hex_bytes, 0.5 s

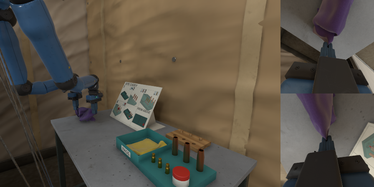R -318 321 1049, 0 100 1, 54 -1 84, 4. L -481 319 1130, 0 100 0, -37 0 -93, 3. Base. Camera 399, 0 18 98, 100 0 0

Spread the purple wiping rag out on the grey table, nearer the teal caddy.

4948074117A07F1922F2BA5B69B437890823B44F57800800800
